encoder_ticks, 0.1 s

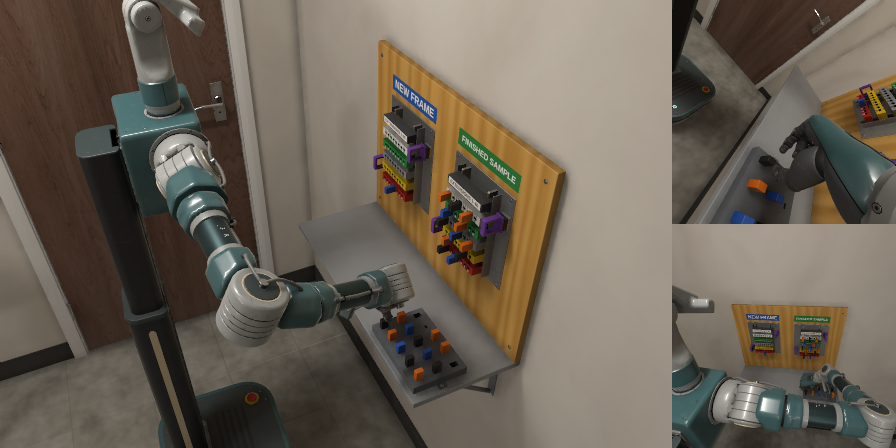R joints 25 83 -50 102 120 -51 -102, 413 -320 972, 26 2 -97, -5 100 0, 10, tips 15 29 124, 16 65 125, 6 43 74, -10 40 66, -21 39 59. Torso joints 837. Base. Camera 10 -1183 1974, 26 74 -62, 94 -35 -3
2336,2991,1479,3212,3411,1472,893,10,15,29,124,16,65,125,6,43,74,-10,40,66,-21,39,59,837,0,0,2048

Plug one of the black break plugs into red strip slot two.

2332,2989,1477,3210,3411,1476,889,10,15,29,124,15,65,125,6,44,74,-10,41,66,-21,40,58,837,0,0,2048
